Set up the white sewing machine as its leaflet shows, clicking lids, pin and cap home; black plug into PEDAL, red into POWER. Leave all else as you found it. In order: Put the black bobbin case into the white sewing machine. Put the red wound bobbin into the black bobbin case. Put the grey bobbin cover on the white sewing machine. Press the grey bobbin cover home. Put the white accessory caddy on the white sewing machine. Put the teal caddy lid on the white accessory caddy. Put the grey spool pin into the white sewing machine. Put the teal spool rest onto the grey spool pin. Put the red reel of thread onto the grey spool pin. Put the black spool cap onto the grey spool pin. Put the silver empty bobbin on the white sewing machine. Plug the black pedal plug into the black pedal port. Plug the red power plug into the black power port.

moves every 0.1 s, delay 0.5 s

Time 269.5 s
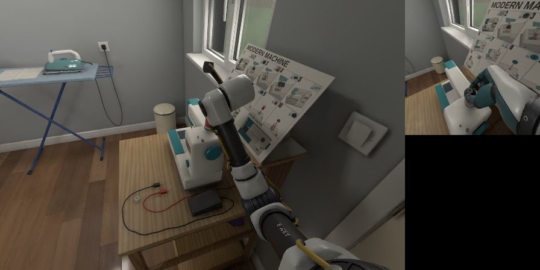C537 R512581398452581535553496584007t515531625i515562626m507545564r490542557l478541552e545607317 E467534

R499498498
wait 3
R500499498t501512497i502488496
R500501498i502487496m500500499r500501499
R500502498t501513496l500501499
R499503498
R499503498m500500499
R499504498r500500499
R499505499
R499505499
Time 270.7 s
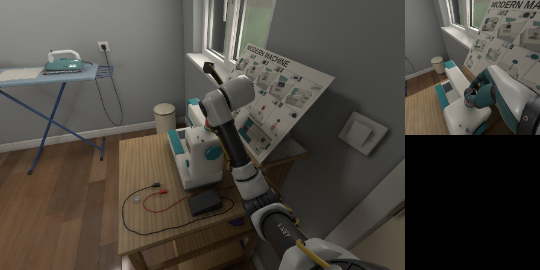C537 R512581398452581535553496584007t515531625i515562626m507545564r490542557l478541552e545608316 E467534

hold
hold
R499502500
R499500499
R499498499
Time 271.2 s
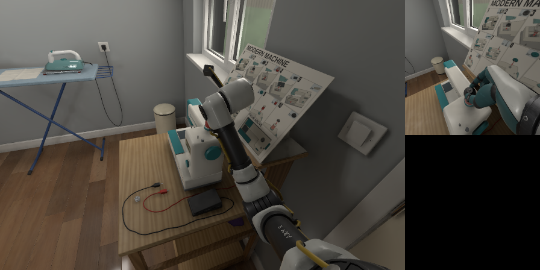C537 R512582398452580535553495584007t516532624i515562626m507545563r490543556l478542551e546609316 E467534

R499495499
R499494499
R499494498
hold
hold
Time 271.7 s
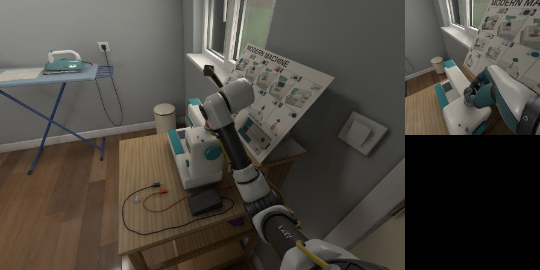C537 R513582398452580535553495584007t517532624i515562626m507545563r490543556l478542551e546609316 E467534

hold
hold
hold
hold
hold
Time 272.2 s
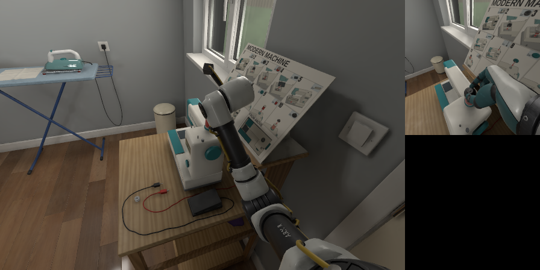C537 R512582397452581534553496584007t515532624i515562626m507545563r490543556l478542551e545608316 E467534

R500498498t502509497i502491497
Rt500503499i500497499
Rt500499500i500501500
Rt500497500i499504500
Rt500495500i500505500
Rt501492500i500508500m500499505r500500503l501498503
Rt501495500i500506500m500499504r500499504l500499503
R499499499i500503500m500499508r500498507l500499504
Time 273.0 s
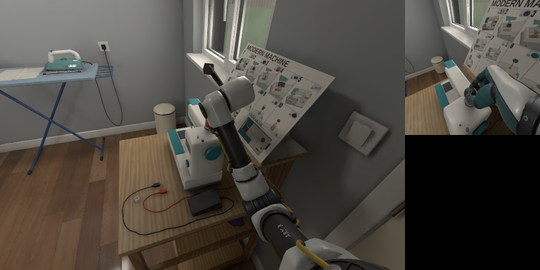C537 R512582397452581535553496584006t514532624i515561626m507545563r490543556l478542551e545608316 E467534

R499498499m499500506r500499504l500499502
R499493498m499500506r500501504l501498504
R499487498m500500502r500500502
R499484498m500500502r500500502l501499504
R499484498l500500502
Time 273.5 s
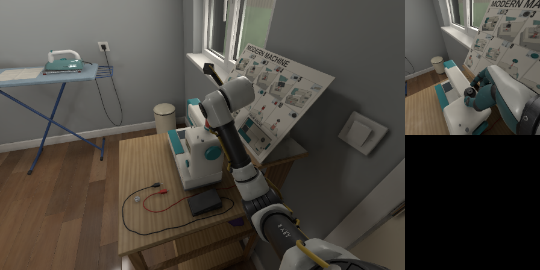C537 R512582397452581535553495584017t515524624i515570626m507544567r490542559l478541554e545608316 E467534

R500490498r500499501
Rm500500501r500499501
R500498499
Rr500500501
hold
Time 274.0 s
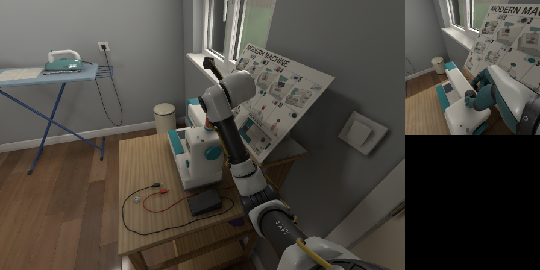C537 R512577397452581535553496584017t515524624i515570626m506543573r490541564l479539559e544606318 E467534

B501502498
B503510492
B505520482
B508531473
B511540465
B514548458
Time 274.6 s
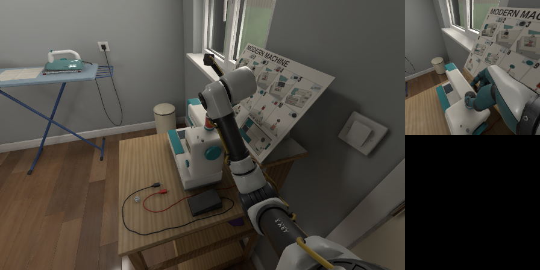C537 R512576397452581535553496584017t515524624i515570626m506543574r490540566l478539559e543605319 E467534

B517555452
B519560447
B519562445
B520564443
B519562445
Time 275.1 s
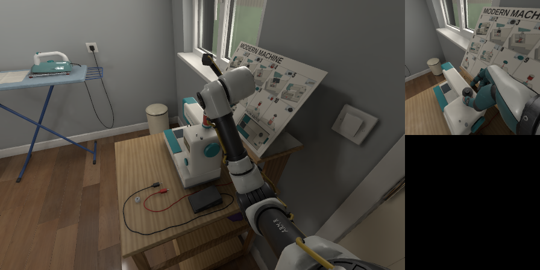C537 R511576397452581535553496585017t515524624i515570626m506543574r490540566l478539559e540605319 E467534

B518560447
B517557450
B515549456
B513542462
B510533470
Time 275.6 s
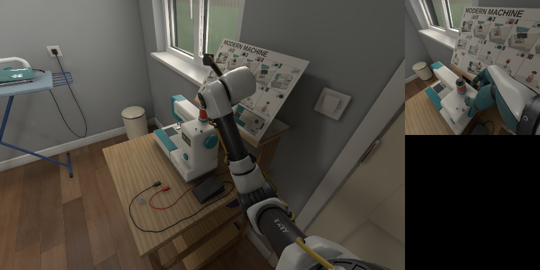C537 R512576397452581535553495584017t515524624i515570626m506543574r490540566l478539559e542605319 E467534

B506524479
B503513489
B502505495
B502504496
B504508493
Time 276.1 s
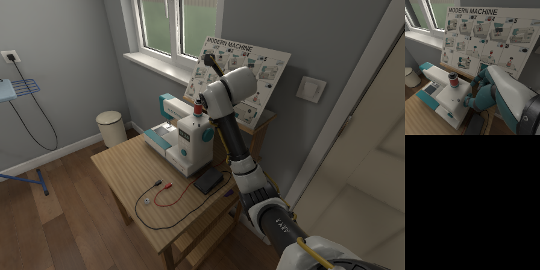C537 R513576398452581535553495584017t515524624i515570626m506543574r490540566l478539559e544605320 E467534

B508513488
B511518484
B514522480
B517526475
B519531471
